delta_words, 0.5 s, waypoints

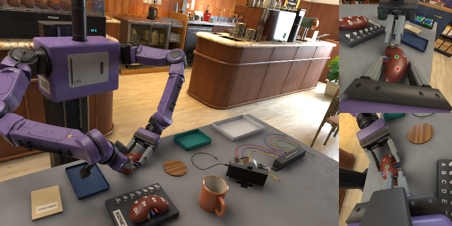R -77 528 642, 36 70 61, 76 16 -63, 16. L -61 555 705, -44 40 -80, -88 0 48, 65. Camera 576, 6 45 89, 99 -13 0

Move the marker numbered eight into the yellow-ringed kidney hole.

R up 10 near 4 tipaway 0 open 5 L right 0 tipaway 1 open 22
